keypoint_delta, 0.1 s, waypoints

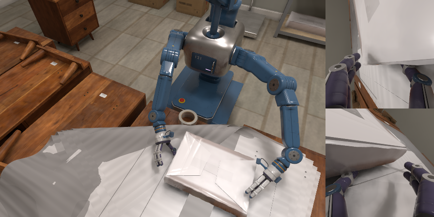R 26 1002 497, 25 40 -88, -70 -56 -45, 100, tips 0 -56 146, 12 60 147, -12 60 147. L 395 980 340, -71 52 -48, 37 85 38, 90, tips 0 56 150, 12 -51 152, -12 -51 152. Camera 1056, 0 77 64, 100 0 0

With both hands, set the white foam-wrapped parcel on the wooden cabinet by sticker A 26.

R506506502508482486470498502t500493499i500500500m500499500 L492502503483469492512524513t500479497i500510497m500510497
